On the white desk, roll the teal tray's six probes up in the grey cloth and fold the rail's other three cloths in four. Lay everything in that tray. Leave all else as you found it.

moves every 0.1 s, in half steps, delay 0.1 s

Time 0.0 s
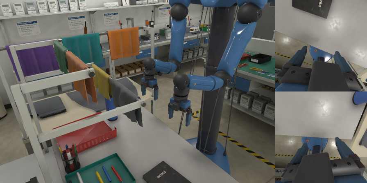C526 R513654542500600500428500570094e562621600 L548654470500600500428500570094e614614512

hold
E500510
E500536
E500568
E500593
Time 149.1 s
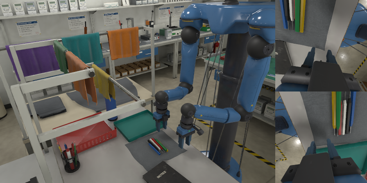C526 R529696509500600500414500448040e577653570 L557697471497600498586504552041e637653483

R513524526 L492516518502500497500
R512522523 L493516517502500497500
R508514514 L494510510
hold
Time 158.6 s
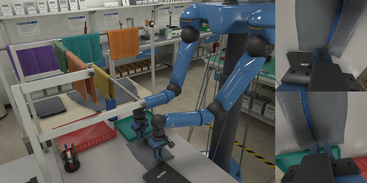C526 R495698492500600500414500449023e553645547 L519699453500600500585500552020e596641472

R493462496 L495460497
R497474498 L497474498
hold
hold
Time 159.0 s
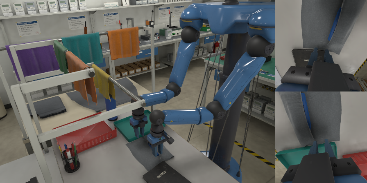C526 R494692492500600500414500449026e551644546 L518693452500600500585499552025e595640472

hold
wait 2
R519494490500500500511 L499496493498502503500
R538488480500500500523 L497494485497502505503
R542488478 L496492482497500505500
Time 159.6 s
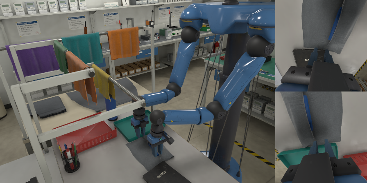C526 R497692490500600500414501449026e552644546 L517692451499600500586501551025e595640472

R541490479499500502535 L496492482
R538494480 L496492482496500503500
R533498482500500500515 L494492483495500504505
R530498482 L494494483497500505500
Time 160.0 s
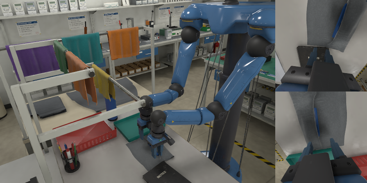C526 R505690486499600500414499449066e556645546 L516691447496600497586505551030e595640471

R529500484498500499507 L496494482497500505500
R527502485 L496492482497500505500
R527502485500500500507 L496492482497500505500
R526504487 L496492482497500505500
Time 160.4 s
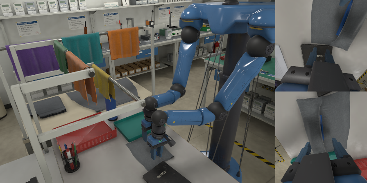C526 R511690482500600500414499449080e559646545 L515689443492600495585509551030e596640470

R522506489500500500507 L496494482497500505503
R519508490 L495494484497500505500
R517510491 L495494484
R510506494 L499496490499500502500
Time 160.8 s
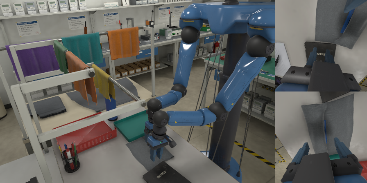C526 R516692480499600500414499449088e561646545 L514688439489599493585513551030e596640469

L499498497
hold
hold
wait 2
R504512500500498500500
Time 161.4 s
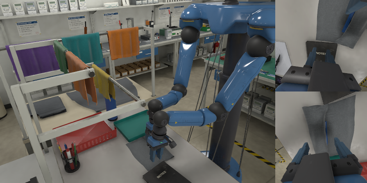C526 R517693479500600500414499449088e561646545 L514688439488599493585514551033e596640468

R508526502501496498497
R507530504501494498500
R503526502500494500500
R502524501
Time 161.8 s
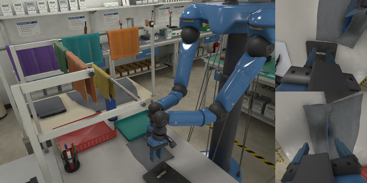C526 R518698480500600500416500446088e562647546 L514688439488599493585514551033e596640468

R502522501
R500520500
R500518500
R500516500
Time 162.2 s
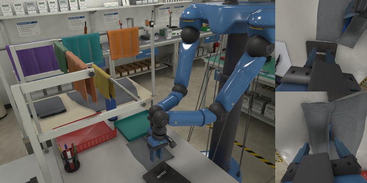C526 R518703480500600500416500445085e562647546 L514688439488599493585514551033e596640468

R501516503
R501510503500500500497
R500502500
hold
